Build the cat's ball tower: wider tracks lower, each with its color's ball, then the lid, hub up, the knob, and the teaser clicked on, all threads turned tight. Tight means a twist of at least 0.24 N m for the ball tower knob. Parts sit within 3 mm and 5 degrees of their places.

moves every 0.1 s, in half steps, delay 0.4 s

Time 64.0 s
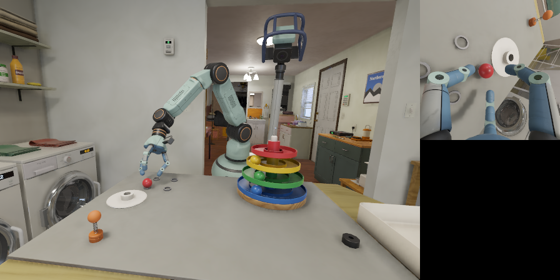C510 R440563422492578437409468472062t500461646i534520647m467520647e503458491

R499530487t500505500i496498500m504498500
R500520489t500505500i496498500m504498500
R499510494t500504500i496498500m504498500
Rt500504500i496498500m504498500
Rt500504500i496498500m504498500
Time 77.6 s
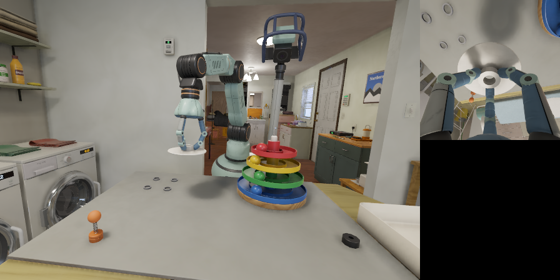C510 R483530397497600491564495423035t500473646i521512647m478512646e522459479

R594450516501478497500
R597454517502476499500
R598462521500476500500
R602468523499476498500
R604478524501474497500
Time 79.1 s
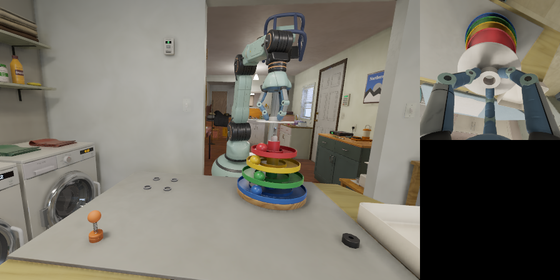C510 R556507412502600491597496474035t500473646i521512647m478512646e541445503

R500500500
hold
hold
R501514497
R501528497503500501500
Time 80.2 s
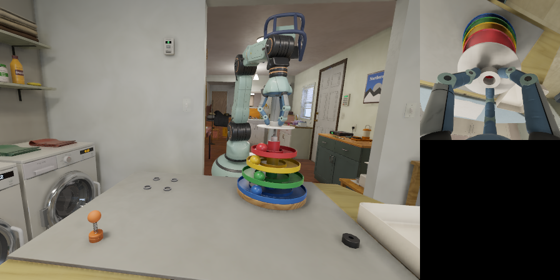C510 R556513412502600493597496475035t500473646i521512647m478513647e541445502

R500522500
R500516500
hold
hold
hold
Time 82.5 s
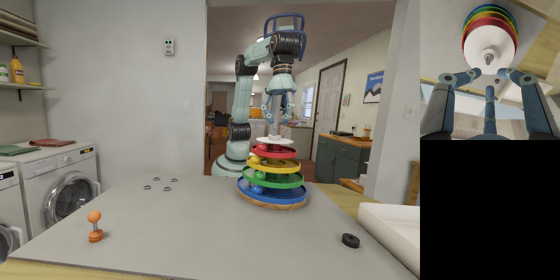C510 R559509405500599488596496471034t500474647i520512647m478513647e543447497

R529568422482514499500t500505500i495497500m505498500
R529572426482512499500t500505500m505497500
R530576428482512499500t500505500i496498500m505497500
R527576432481512497500t500505500m504497500
R525578432481512497500t500503499i495497498m504497498
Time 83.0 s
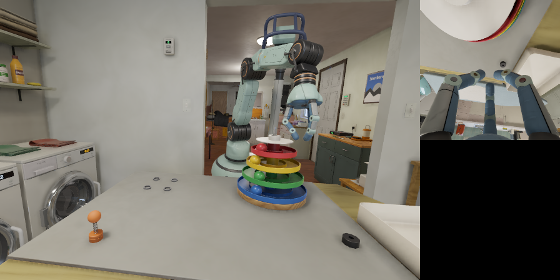C510 R567521380495596472590492458019t500482647i514508647m484509647e549455481

R525580432484512498500t500502500i500499500m502499500
R527582432483512496500
R526580434483510496500
R524578435483510496500i501501500
R521568443485510496500
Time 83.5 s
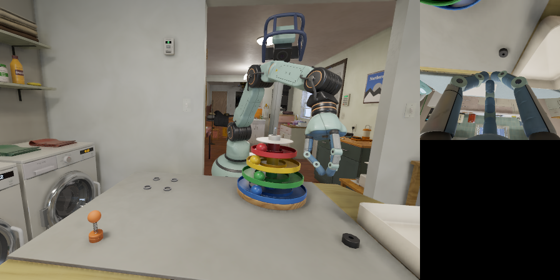C510 R575540360492591458585484449005t500489646i508505646m491505647e555466467

R517550458488506497500
R509532476493504499500
R503514492
R501504497
hold
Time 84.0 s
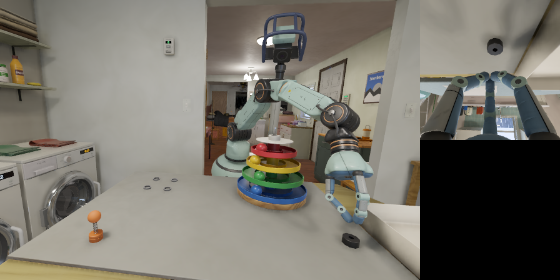C510 R581561342490585448578474443004t500490647i509505646m491505647e561483454

hold
hold
R497512497
R495524493
R497534493
R499534498
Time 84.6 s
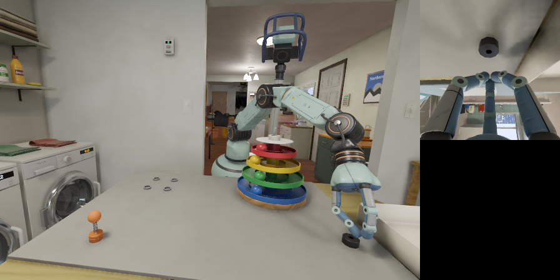C510 R583565339489583445577472443004t500490647i509505646m491505647e563487451

R503528512
R506520528
R508508538
R508502544
R510502548
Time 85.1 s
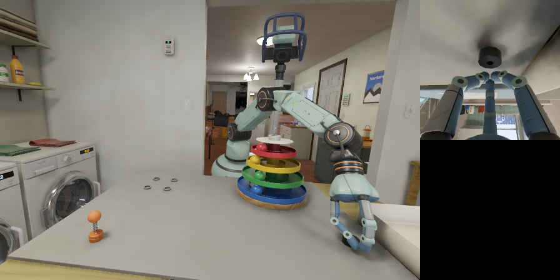C510 R582572338489583445577472443004t500490647i509505646m491505647e563490450

R509502546t500499500
R506500539
R505500531
R504502518t500499501
hold
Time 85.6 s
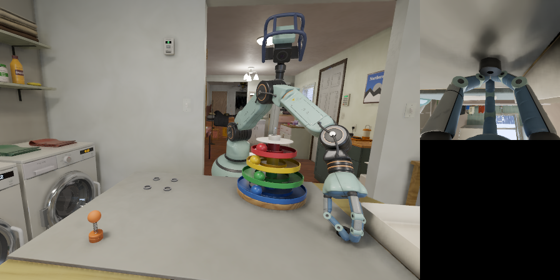C510 R584574349489583445577472443004t500491646i509506646m491505647e563483454

hold
hold
R501490497t500486500i510505500m490506500
R501478497t500471499i520511500m479512500
R498460496t500471499i522512501m478513500
R498450496502498499500t500485499i516509500
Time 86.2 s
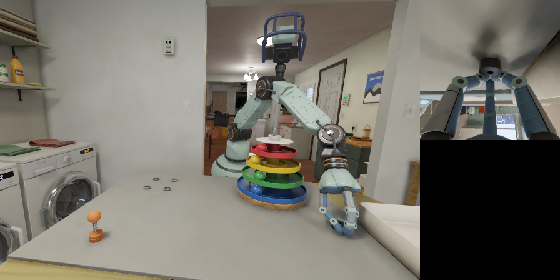C510 R585574355489583445577472443004t500490647i509505646m491505647e563478458

R498462501512498497500t500497500
R501484506521496498500
R502498510527496497500i501501500
R502502510527496497500
R502502510527494497500
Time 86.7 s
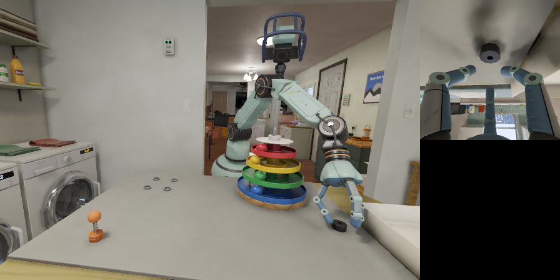C510 R585566354490583446577472443054t500461646i529516647m471517647e562475460

R500502511528494494500
R500502511528496494500
R502504510526496495500
R502504510526494495500
R500504511524494496500
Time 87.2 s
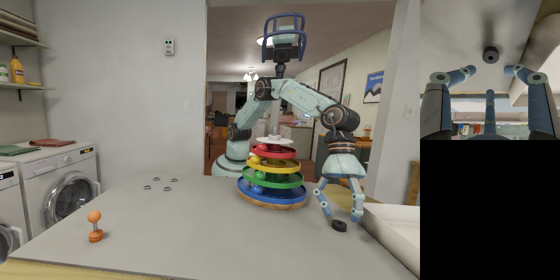C510 R586565357494594466579484441058t500463646i532518646m468519647e561480456

R501502508519496498500
R501502506513498499500
hold
R500500500502500499500
hold
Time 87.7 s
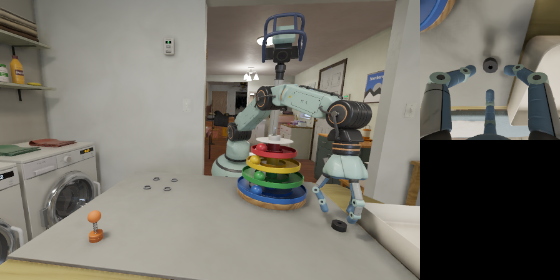C510 R586565361500600490582494442058t500463646i532518646m468519647e562490449

hold
hold
R499512498t500505500i496498500m505497500
R501524497
R501532497t500505500i496498500m505497500
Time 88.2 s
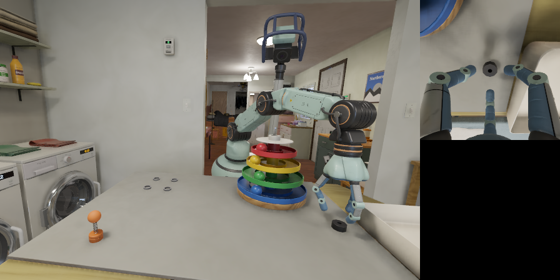C510 R587566362501600496582497443058t500463646i532518646m468519647e562495447

R501534497t500505500i496497500m505497500
R500528500t500505500i496497500m505497500
R500518500t500505500i496497500m505497500
Rt500504500i496498500m505497500
R500504500t500504500i496498500m505497500
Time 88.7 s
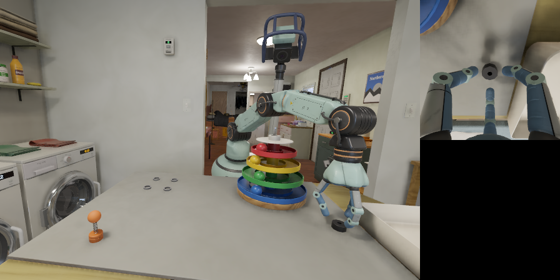C510 R587570361501600496582497443049t500468646i528517646m472516647e562496446

Rt500504500i496498500m505497500
Rt500504500i496498500m505497499
Rt500499500i498499500m501499499
Rt500504498i494497497m507495496
Rt500510496i488493494m513492493
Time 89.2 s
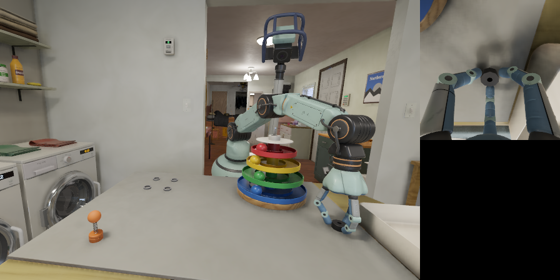C510 R587574361501600496582497443034t500475646i523513646m479512647e562498446

Rt500514494i484491492m517490491
Rt500511495i487493494m514492493
Rt500509497i490494496m511494496
Rm511494495
hold
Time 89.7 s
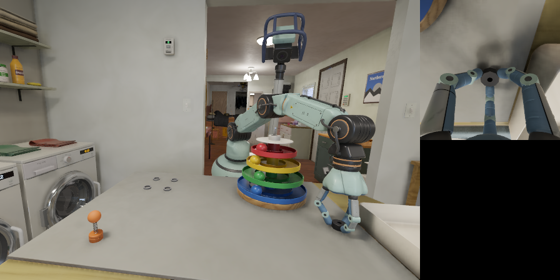C510 R587574361501600496582497443029t500476646i520512646m482510646e562498446

R500496500m511493495
R500482500
R497464503502498499500
R491438515502490499500
R485416526500480500500
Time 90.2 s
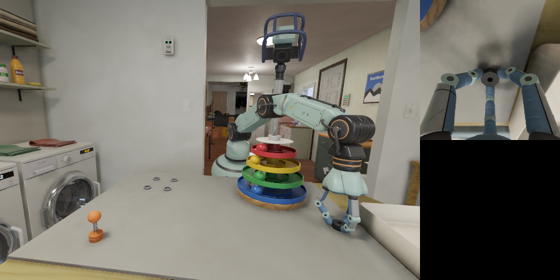C510 R587574361501600496582497443029t500477646i520512646m482511646e562498446

R479410537500470500500
R474414546501464502500
R472418547501464502500t500509496i489493495
R474420546503464501500t500511496i487492494m513492494
R475420548503462501500t500510496i489493495m511493495
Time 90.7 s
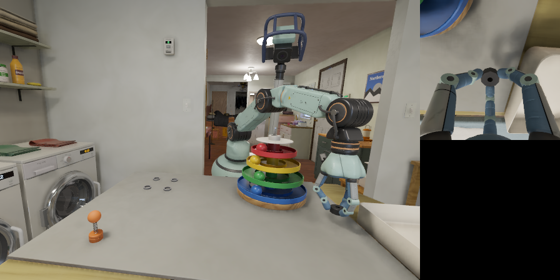C510 R585562364501600497586497449029t500477646i521512646m482511646e561490449

R475422548502462499500t500511496i487492494m513492494
R473422549500464500500t500512495i485491493m514491493
R472426547501464502500t500513494i485490492m515490492
R472432547501464502500t500509496i490493495m510493495
R473438549503464501500t500510496i488492495m512493495
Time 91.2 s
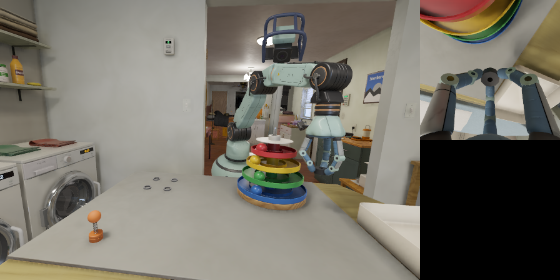C510 R578539377502600497598498482029t500477646i521512646m482511646e555471462

R473444549502464499500t500509496i490493495m510494495
R475450548502462499500i489493495m511493495
R475460548500462500500i490493495m510493495
R473470549500464500500
R473480549500464500500
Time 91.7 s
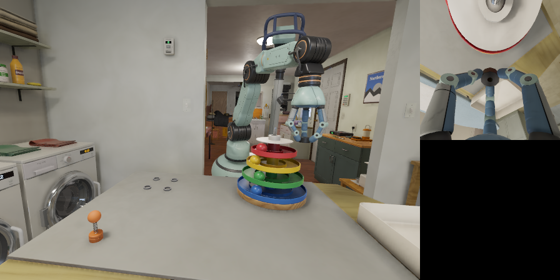C510 R571519391502600498598498517029t500477646i520511646m482510646e549458476

R474488546501464502500
R477494538503472501500
R485498526502480499500
R493500514
R498500505
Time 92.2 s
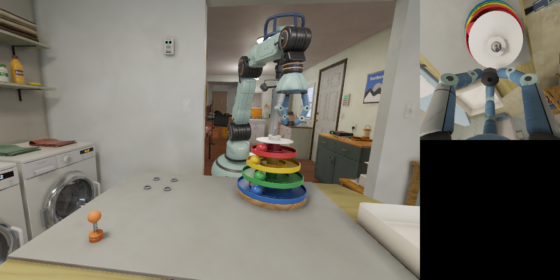C510 R563509404504600499586498551029t500477646i521511646m482510646e545450490

hold
hold
hold
hold
hold
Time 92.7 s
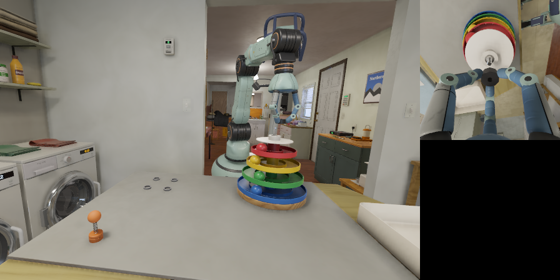C510 R560509411504600500577497564029t500477646i521511646m482510646e543447496

R498502501
R496504502501498502500
R494504502
R493506503499500503500
R491506504
R493506503501500502500
R492506501501500502500
R492508501499500503500
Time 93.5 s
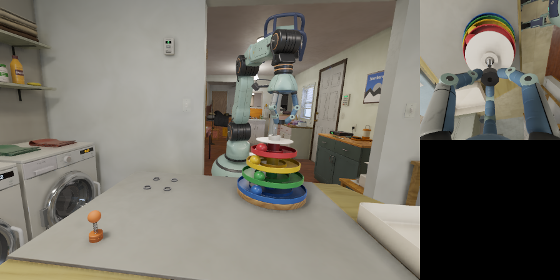C510 R559509411503600500577498564029t500477646i521511646m482510646e543447496

R493508503499500503500
R495508504
R498508501
R499510498
R500510500
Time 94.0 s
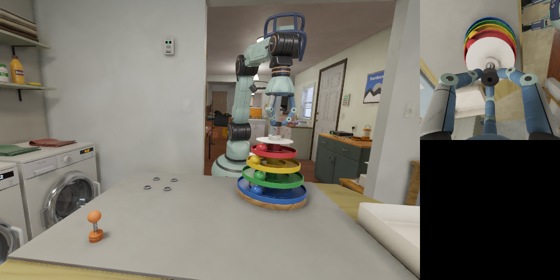C510 R557511412501600500577500564029t500477646i521511646m482510646e542447497

R500510500
R500510500
R500512500
R500510500
R500510500
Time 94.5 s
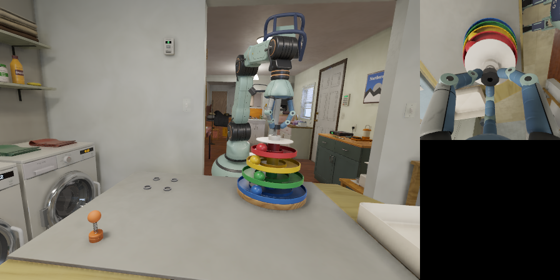C510 R556514412500600500577500564029t500477646i521511646m482510646e542447497

R500510500
R500510500
R500508500
hold
hold
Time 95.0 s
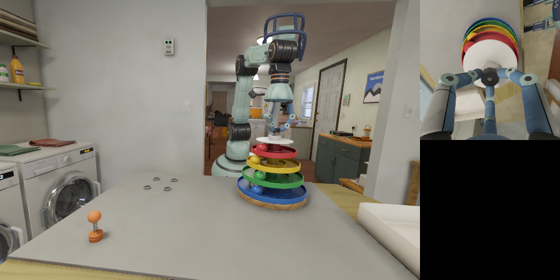C510 R556517412500600500577500564029t500477646i521511646m482510646e542447497

hold
R500500500500528500500t500513495i486490493m514491493
R500502500500558500500t500514494i485490492m515490492
R500504500500584500500t500515493i483489491m516490491
R500504500500600500500t500517492i481488489m518488490
R501504502500606500500t500519491i479487488m520487488
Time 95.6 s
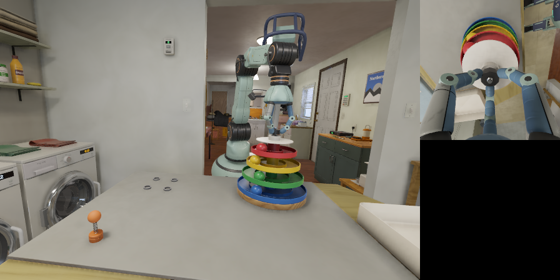C510 R556518412500600500577500564029t500477646i521511646m482510646e542447497

R501504502502608499500t500520491i478487487m521487488
R501504502502610499500
R503504503500610500500
R503502503500608500500
R503502503501610497500
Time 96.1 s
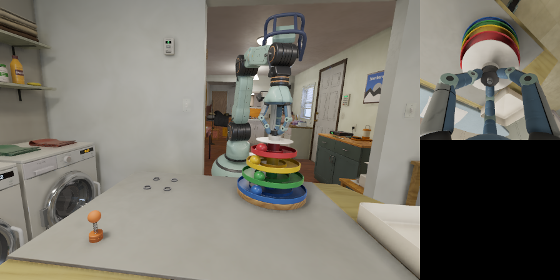C510 R556519412500600499600500491028t500477646i520510646m483510646e542447497

R503504503501608497500
R505504502499608498500
R505502502500608500500
R505504502500610500500
R506504499499610498500i480485488m522486487
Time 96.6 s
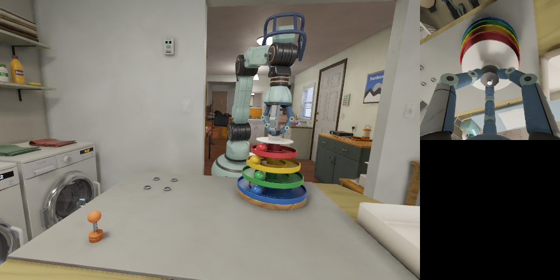C510 R555519412500600500542500409028t500477646i519511645m482510646e542447497

R506502499499610498500
R506504499499610498500
R506504498499608498500
R506504498499608498500
R506504498499608498500
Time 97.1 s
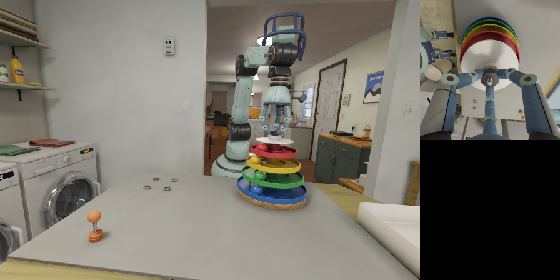C510 R555519412499600500444499417028t500478646i519512645m482510646e542447497

R506504498499608498500
R503504497499610498500
R503504497500612500500i479484487
R503504497500606500500
R503504497500590500500
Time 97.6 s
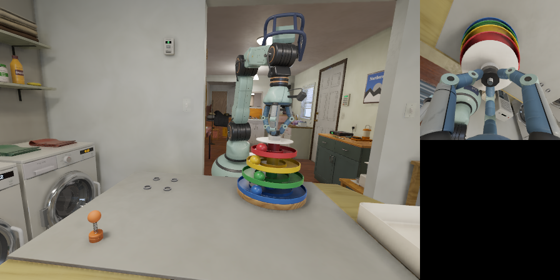C510 R556519412500600500400500506028t500478646i520512646m483511646e542447497

R501502497498570501500
R501502497498538501500
hold
R501504497500502500500
hold
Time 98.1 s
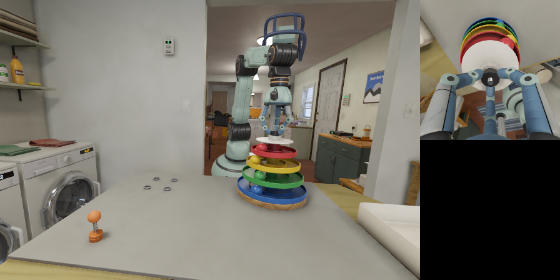C510 R556519412500600500450500587027t500478646i520511646m483511646e542447497

hold
R499502498500496500500t500514493i483488491m515489491
R499500498500492500500t500505498i494496498m506496498
R497500499500484500500t500499500i501500500m499501500
R497500499500474500500t500497500i503501500m498502500
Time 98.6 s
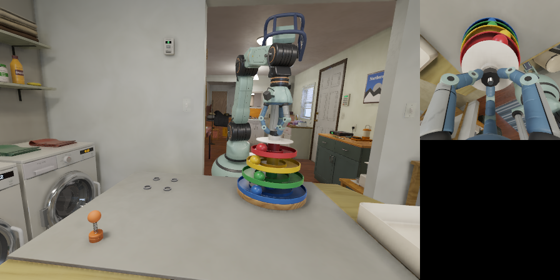C510 R556519412500600500467500594027t500478646i521511646m483511646e542447497

R497498499500458500500t500496500i504502500m497503500
R497498499500440500500
R497498499500418500500i502500500
R500500500500402500500i500499500
R500500500500392500500i500499500m497501500
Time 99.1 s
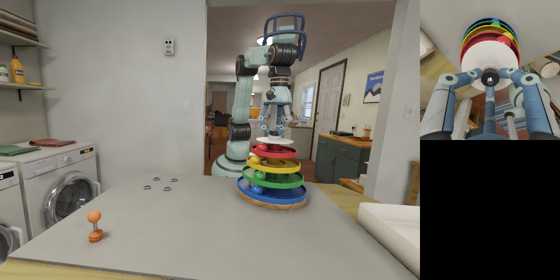C510 R556519412500600500452500588033t500475646i522513646m480512647e542447497

R500500500500392500500t500499500i500501500
R500500500500392500500m497501500
R500500500500392500500t500499500m498500500
R500500500500392500500
R500500500500392500500
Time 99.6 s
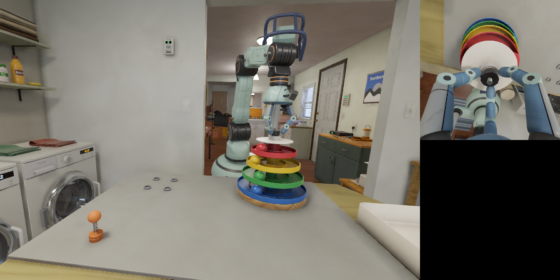C510 R555519412500600500402500522038t500473646i525513646m478514647e542447497

R500500500500392500500
R500500500500394500500
R500500500500392500500
R500500500500392500500
R500500500500390500500
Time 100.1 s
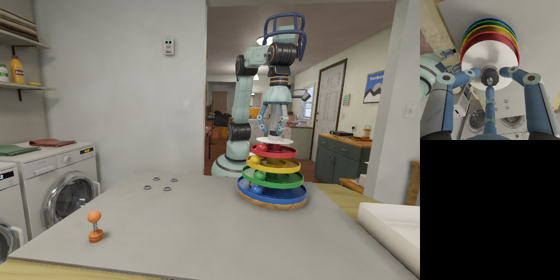C510 R555519412500600500430500428041t500472646i525514646m475514647e542447497

R500500500501392502500
R500500500501392502500
R500500500500392500500
R500500500500392500500
R500500500500390500500
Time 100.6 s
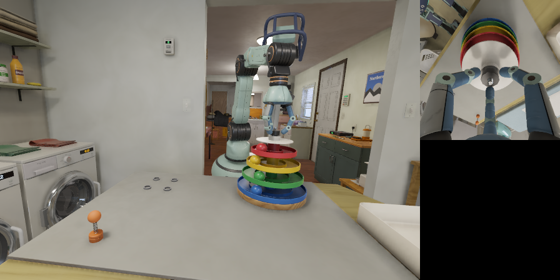C510 R555519412500600500525500403041t500472646i525514646m475514647e542447497

R500500500500392500500
R500500500500392500500
R500500500501392502500
R500500500499390503500
R500500500500394500500
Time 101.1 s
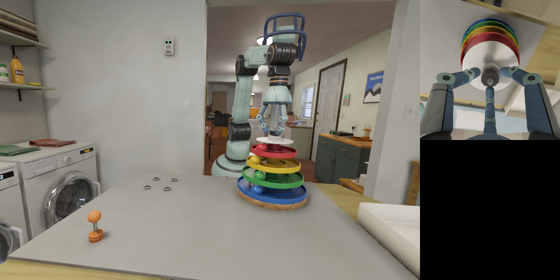C510 R555519412500600500596500472041t500472646i525514646m475514647e542447497

R500500500500394500500
R499500498500390500500
R500500500500394500500
R500500500500410500500
R500500500500430500500
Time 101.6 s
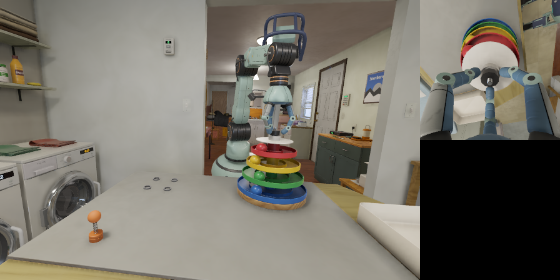C510 R555519412500600500575500566041t500472646i525514646m475514647e542447497

R500500500500462500500
hold
hold
R500500500500502500500t500504500i496498500m505497500
R500500500500504500500
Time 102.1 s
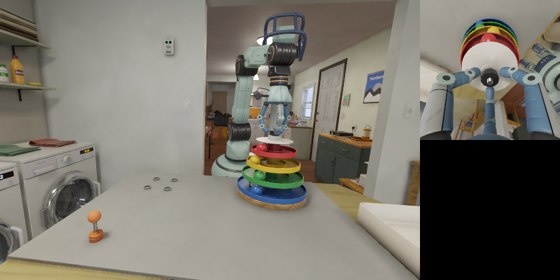C510 R555519412500600500503500600041t500472646i525514646m475514647e542447497

R500500500500508500500t500504500i496498500
R500500500500510500500t500504500i496498500m505497499
R500502500500518500500t500504500i496498500m500500499
R500502500500530500500t500502499i496498498m505497498
R500502500500544500500t500509496i487493494m514491494
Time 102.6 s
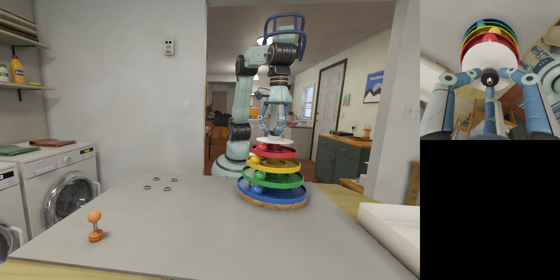C510 R555519412500600500503500600034t500475646i522513646m479512647e542447497

R500504500500560500500t500515492i479489488m522486488
R500504500500582500500t500512494i483491491m517489491
R498504501500598500500t500512495i482491491m517489491
R498504501500604500500t500514494i480490490m520488489
R500504500500606500500t500516493i478489488m522487487
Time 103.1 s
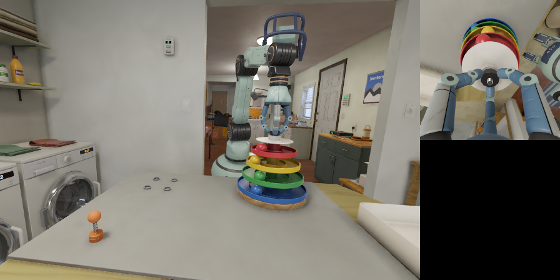C510 R556519412500600500532500595029t500477646i520511646m481512646e542447497

R500504500500608500500t500517492i477488487m523486486
R498504501500608500500
R498504501500608500500
R498504501502606499500
R500504500502608499500
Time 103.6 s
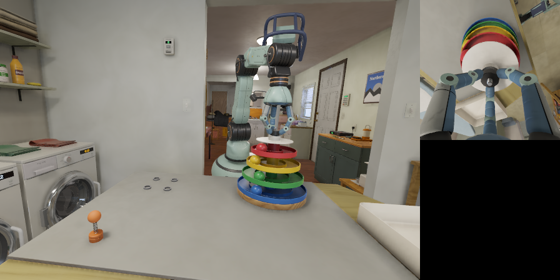C510 R556519412500600500595500531028t500478645i520511646m481511646e542447497

R500504500500608500500
R498504501500606500500
R498504501500608500500i476489487m522486487
R500504500500608500500
R500504500500606500500
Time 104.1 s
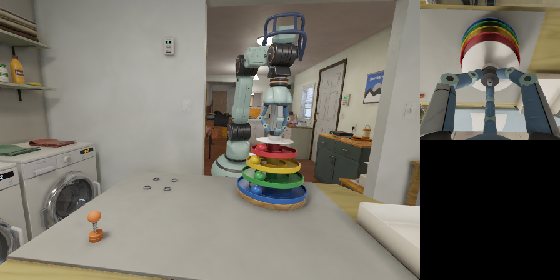C510 R556519412500600500576500436028t500478645i520510646m481511646e542447497

R498504501499608498500
R498504501499608498500
R498504501500606500500
R500504500502608499500
R500504500500606500500
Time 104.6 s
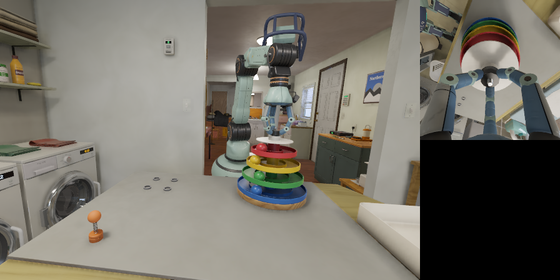C510 R556519412500600500485500401028t500478645i520511646m481511646e542447497

R498504501500606500500
R498504501500606500500
R500504500500608500500
R500504500500608500500
R498504501499608498500i476490487
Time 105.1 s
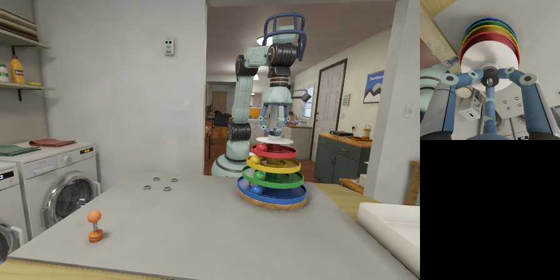C510 R556519412500600500408500460028t500478645i520511646m481511646e542447497

R498504501499608498500
R500504500500604500500
R500504500500590500500
R500504500500568500500
R500504500500538500500
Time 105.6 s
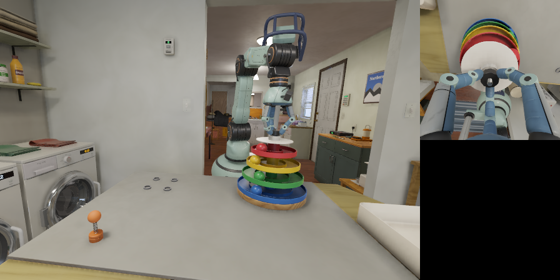C510 R555519412500600500418501557028t500478645i520511645m481511646e542447497

R500504500500512500500
hold
hold
R500502500t500509497i487494495m512493495
R500500500500494500500t500499500i499500500m501500500
